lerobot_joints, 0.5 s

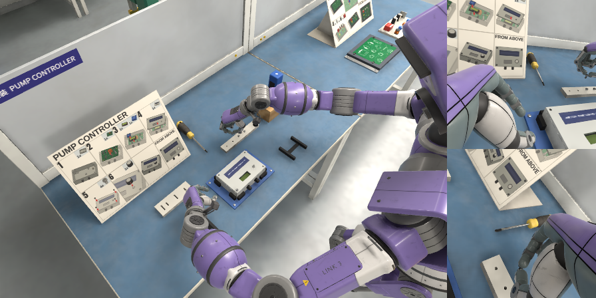R joints 74 13 -51 62 40 -60 10, 640 -44 79, -3 -1 -100, 91 42 -3, 0, tips 17 34 107, 19 53 108, 7 44 68, -10 41 61. L joints 67 59 -65 76 129 -38 -15, 540 236 107, -12 -70 -70, -99 17 0, 13, tips 15 -27 124, 15 -67 125, 6 -43 74, -10 -40 66. Torso joints 476. Base. Camera 214 596 1006, 35 -48 -80, -82 -57 -2
{"right_j1.pos": 73.6, "right_j2.pos": 13.4, "right_j3.pos": -51.0, "right_j4.pos": 61.9, "right_j5.pos": 39.6, "right_j6.pos": -59.7, "right_j7.pos": 10.3, "right_grip.pos": 0, "right_thumb_x.pos": 17.4, "right_thumb_y.pos": 34.5, "right_thumb_z.pos": 106.6, "right_index_x.pos": 19.0, "right_index_y.pos": 53.4, "right_index_z.pos": 108.1, "right_middle_x.pos": 6.6, "right_middle_y.pos": 43.6, "right_middle_z.pos": 68.1, "right_ring_x.pos": -9.7, "right_ring_y.pos": 41.3, "right_ring_z.pos": 61.0, "left_j1.pos": 67.4, "left_j2.pos": 58.7, "left_j3.pos": -65.4, "left_j4.pos": 75.8, "left_j5.pos": 129.3, "left_j6.pos": -37.6, "left_j7.pos": -14.9, "left_grip.pos": 13, "left_thumb_x.pos": 15.0, "left_thumb_y.pos": -27.2, "left_thumb_z.pos": 124.2, "left_index_x.pos": 15.3, "left_index_y.pos": -66.5, "left_index_z.pos": 125.2, "left_middle_x.pos": 6.3, "left_middle_y.pos": -43.4, "left_middle_z.pos": 74.5, "left_ring_x.pos": -10.0, "left_ring_y.pos": -40.3, "left_ring_z.pos": 66.3, "t1.pos": 476.3, "forward.pos": 0.0, "left.pos": 0.0, "turn_left.pos": 0.0}

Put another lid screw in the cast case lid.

{"right_j1.pos": 73.9, "right_j2.pos": 4.3, "right_j3.pos": -56.2, "right_j4.pos": 63.8, "right_j5.pos": 31.6, "right_j6.pos": -63.3, "right_j7.pos": 22.3, "right_grip.pos": 1, "right_thumb_x.pos": 18.3, "right_thumb_y.pos": 36.8, "right_thumb_z.pos": 105.1, "right_index_x.pos": 19.8, "right_index_y.pos": 50.9, "right_index_z.pos": 106.8, "right_middle_x.pos": 6.6, "right_middle_y.pos": 43.5, "right_middle_z.pos": 68.5, "right_ring_x.pos": -9.7, "right_ring_y.pos": 41.3, "right_ring_z.pos": 60.9, "left_j1.pos": 67.4, "left_j2.pos": 58.7, "left_j3.pos": -65.5, "left_j4.pos": 75.9, "left_j5.pos": 129.2, "left_j6.pos": -37.6, "left_j7.pos": -14.8, "left_grip.pos": 14, "left_thumb_x.pos": 15.4, "left_thumb_y.pos": -26.5, "left_thumb_z.pos": 124.8, "left_index_x.pos": 15.1, "left_index_y.pos": -67.0, "left_index_z.pos": 125.3, "left_middle_x.pos": 6.2, "left_middle_y.pos": -43.4, "left_middle_z.pos": 74.5, "left_ring_x.pos": -9.9, "left_ring_y.pos": -40.3, "left_ring_z.pos": 66.4, "t1.pos": 476.1, "forward.pos": 0.1, "left.pos": -0.2, "turn_left.pos": 0.0}
